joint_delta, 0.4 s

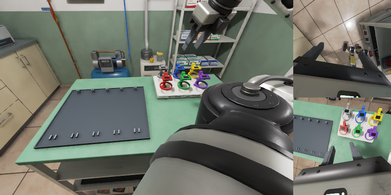R joints 84 128 -43 123 106 -98 26, 203 -504 1165, 41 -21 -89, -44 -90 0, 46. L joints -30 124 33 98 118 -84 25, 420 359 1068, 0 0 -100, 0 -100 0, 110. Torso joints 401. Base. Head -55 40. Camera 89 -69 1284, 44 -63 -64, -82 -57 0

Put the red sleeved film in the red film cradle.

R503508522513501488535500 L499500500500500501500500
